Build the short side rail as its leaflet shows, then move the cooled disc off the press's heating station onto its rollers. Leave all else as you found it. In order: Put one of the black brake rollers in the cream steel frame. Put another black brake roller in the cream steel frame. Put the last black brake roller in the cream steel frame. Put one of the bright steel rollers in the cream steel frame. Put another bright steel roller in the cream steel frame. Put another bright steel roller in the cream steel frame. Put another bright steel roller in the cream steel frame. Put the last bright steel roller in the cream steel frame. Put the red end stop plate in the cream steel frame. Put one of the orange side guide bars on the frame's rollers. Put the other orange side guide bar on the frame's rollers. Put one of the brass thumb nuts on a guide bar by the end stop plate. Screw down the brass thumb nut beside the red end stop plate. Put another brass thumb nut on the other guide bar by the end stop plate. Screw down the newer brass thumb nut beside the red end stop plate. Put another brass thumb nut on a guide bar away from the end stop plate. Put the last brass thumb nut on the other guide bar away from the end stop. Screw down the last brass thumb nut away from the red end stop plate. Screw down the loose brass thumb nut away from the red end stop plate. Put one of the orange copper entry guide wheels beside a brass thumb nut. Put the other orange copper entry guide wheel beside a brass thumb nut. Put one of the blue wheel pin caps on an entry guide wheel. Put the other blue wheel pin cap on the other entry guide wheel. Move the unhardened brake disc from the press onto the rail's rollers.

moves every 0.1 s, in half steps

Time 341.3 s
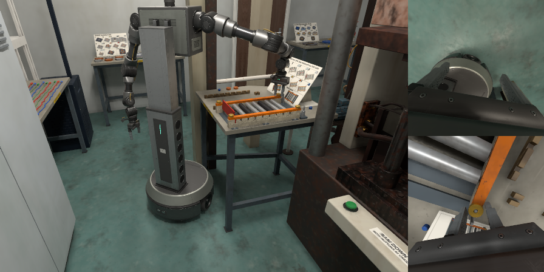C529 R625654671500600500417500556038e594560625 L354750708500600500528500596110e355621730

R500498500500376500500
R500498500500392500465
R500498500500470500500
R500500500500556500500
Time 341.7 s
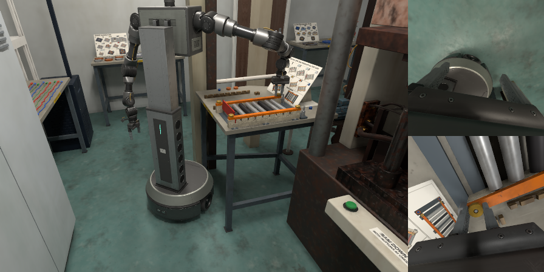C529 R625654671500600500400500496028e595558626 L354750708500600500528500596110e355621730

R500500500500602500500
R500500500500612500500
R500498500500614500500
R500498500500604500500
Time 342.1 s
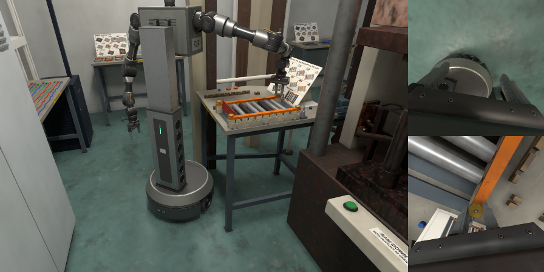C529 R625654671500600500425500567028e594560625 L354750708500600500528500596110e355621730

R500498500500568500500
hold
hold
R500498500500500500500
hold
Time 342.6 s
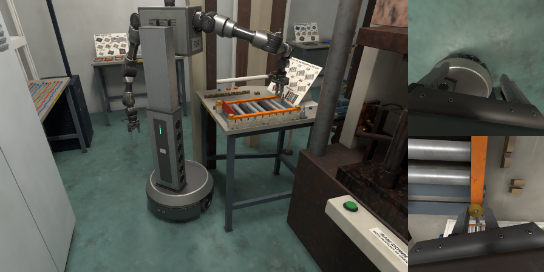C529 R625654671500600500448500586028e594561625 L354750708500600500528500596110e355621730

R499498499500474500510
R499496499500426500506
R499496499500390500500
R497498500500380500500
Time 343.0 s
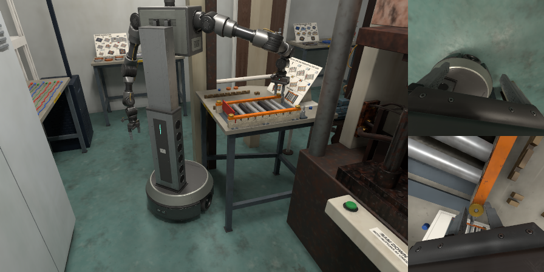C529 R625654671500600500416500555034e594559625 L354750708500600500528500596110e355621730

R499500501500378500500
R500500500500378500500
R500500500500428500465
R500500500500522500500
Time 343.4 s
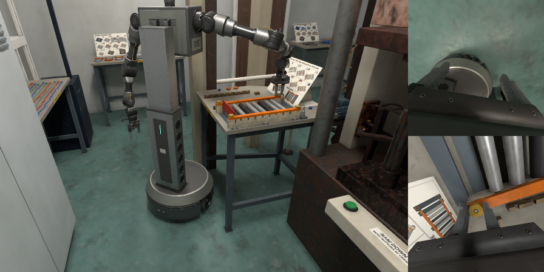C529 R625654671500600500401500483029e595557626 L354750708500600500528500596110e355621730

R499500501500594500500
R499500501500620500500
R499500501500624500500
R500500500500624500500
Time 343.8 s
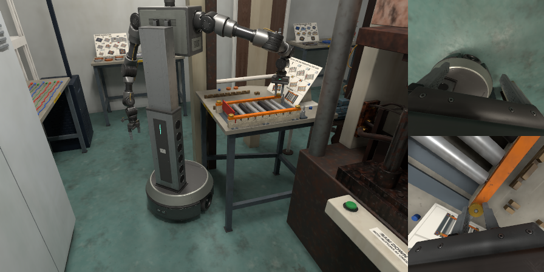C529 R625654671500600500417500555029e594559625 L354750708500600500528500596110e355621730

R500500500500596500500
R500500500500550500500
hold
hold
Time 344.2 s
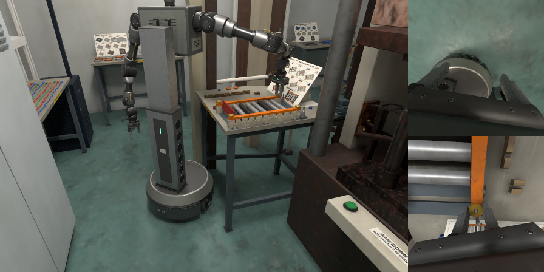C529 R625654671500600500448500586029e594561625 L354750708500600500528500596110e355621730

hold
R500500500500450500510
R500500500500402500506
R500500500500378500500
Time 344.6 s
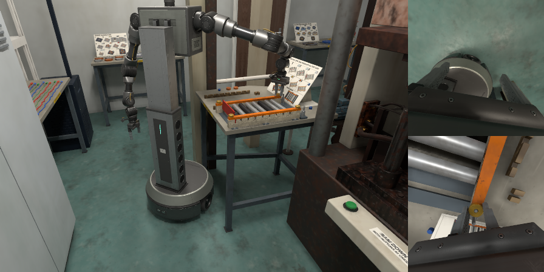C529 R625654671500600500423500564031e594560625 L354750708500600500528500596110e355621730

R499500501500378500500
R500498500500378500500
R500498500500392500465
R500498500500476500500
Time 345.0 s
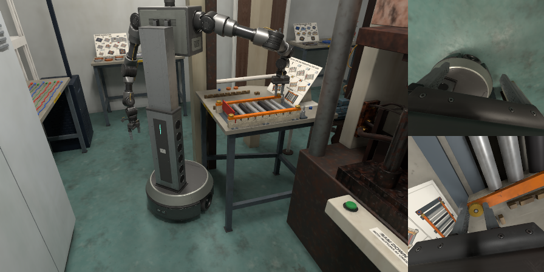C529 R625654671500600500401500485029e595558626 L354750708500600500528500596110e355621730

R499500501500564500500
R499500501500612500500
R499500501500624500500
R499500501500624500500
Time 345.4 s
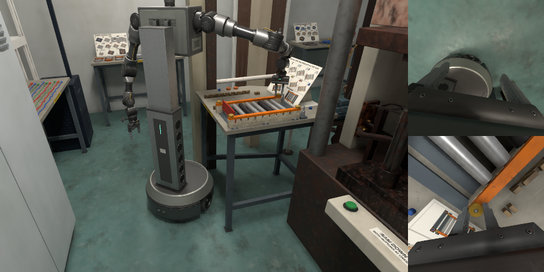C529 R625654671500600500411500546029e594559625 L354750708500600500528500596110e355621730

R500500500500614500500
R500500500500572500500
R500500500500530500500
hold
